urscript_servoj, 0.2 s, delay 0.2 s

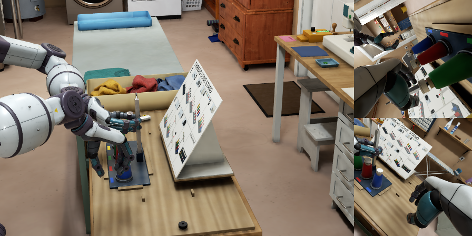R joints 139 85 -119 134 61 -55 46, 567 -329 181, 0 0 -100, 98 22 0, 33, tips 21 31 153, 33 84 154, 9 85 154. L joints 82 49 -83 131 -24 -43 -1, 669 0 179, 99 -1 -11, 1 100 0, 36, tips 21 -30 153, 34 -86 155, 9 -86 155. Torso joints 440. Base. Camera 563 -1747 971, 13 90 -41, 99 -15 -2
servoj([2.4247, 1.4813, -2.0709, 2.3473, 1.0652, -0.9686, 0.8027]) # right
rq_move(185) # right
set_thumb([0.021, 0.031, 0.153]) # right
set_index([0.033, 0.084, 0.154]) # right
set_middle([0.009, 0.085, 0.154]) # right
servoj([1.4227, 0.8546, -1.4532, 2.2863, -0.4143, -0.7505, -0.0168]) # left
rq_move(178) # left
set_thumb([0.021, -0.030, 0.153]) # left
set_index([0.034, -0.086, 0.155]) # left
set_middle([0.009, -0.086, 0.155]) # left
set_torso([0.440])
set_base([0.000, 0.000, 0.0000])

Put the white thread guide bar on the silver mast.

servoj([2.4269, 1.4812, -2.0690, 2.3483, 1.0671, -0.9710, 0.8026]) # right
servoj([1.4561, 0.9017, -1.4656, 2.3846, -0.3428, -0.8012, -0.0250]) # left
rq_move(182) # left
set_thumb([0.021, -0.031, 0.153]) # left
set_index([0.034, -0.085, 0.154]) # left
set_middle([0.009, -0.085, 0.155]) # left
set_torso([0.439])
set_base([0.000, 0.000, -0.0001])
